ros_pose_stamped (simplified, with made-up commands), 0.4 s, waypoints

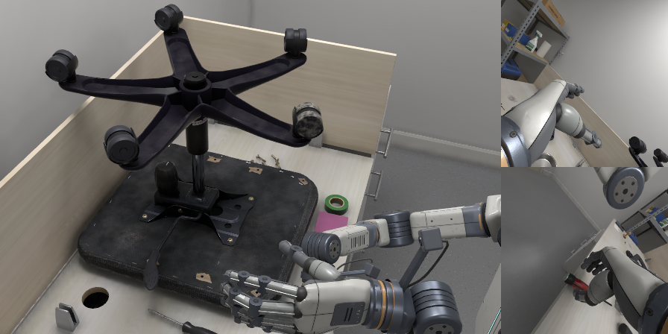R 395 142 47, 2 15 -99, -25 96 14, 45, tips 15 17 124, 21 77 126, 4 77 125, -12 77 122, -27 80 109. L 468 314 484, 94 -33 -7, -33 -90 -28, 96, tips 15 12 123, 21 -106 124, 4 -106 125, -13 -107 122, -28 -104 102. Camera 344 779 1033, 23 -74 -63, -95 -32 3
right_pose: {position: {x: 0.3953, y: 0.1421, z: 0.0475}, orientation: {x: -0.125, y: 0.989, z: 0.072, w: 0.021}}
right_gripper: {position: 0.0452}
right_thumb: {thumb_x: 0.0150, thumb_y: 0.0168, thumb_z: 0.1242}
right_index: {index_x: 0.0210, index_y: 0.0766, index_z: 0.1255}
right_middle: {middle_x: 0.0041, middle_y: 0.0773, middle_z: 0.1249}
right_ring: {ring_x: -0.0124, ring_y: 0.0774, ring_z: 0.1218}
right_little: {little_x: -0.0274, little_y: 0.0796, little_z: 0.1093}
left_pose: {position: {x: 0.4678, y: 0.3142, z: 0.4837}, orientation: {x: 0.696, y: -0.223, z: 0.682, w: 0.017}}
left_gripper: {position: 0.0960}
left_thumb: {thumb_x: 0.0150, thumb_y: 0.0120, thumb_z: 0.1231}
left_index: {index_x: 0.0211, index_y: -0.1056, index_z: 0.1242}
left_middle: {middle_x: 0.0040, middle_y: -0.1062, middle_z: 0.1253}
left_ring: {ring_x: -0.0126, ring_y: -0.1069, ring_z: 0.1215}
left_little: {little_x: -0.0282, little_y: -0.1044, little_z: 0.1022}

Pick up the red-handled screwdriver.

right_pose: {position: {x: 0.3956, y: 0.1435, z: 0.0414}, orientation: {x: -0.123, y: 0.991, z: 0.059, w: -0.007}}
right_gripper: {position: 0.0456}
right_thumb: {thumb_x: 0.0152, thumb_y: 0.0164, thumb_z: 0.1243}
right_middle: {middle_x: 0.0041, middle_y: 0.0771, middle_z: 0.1249}
right_ring: {ring_x: -0.0124, ring_y: 0.0772, ring_z: 0.1218}
right_little: {little_x: -0.0273, little_y: 0.0799, little_z: 0.1087}
left_pose: {position: {x: 0.4677, y: 0.3141, z: 0.4837}, orientation: {x: 0.696, y: -0.224, z: 0.682, w: 0.018}}
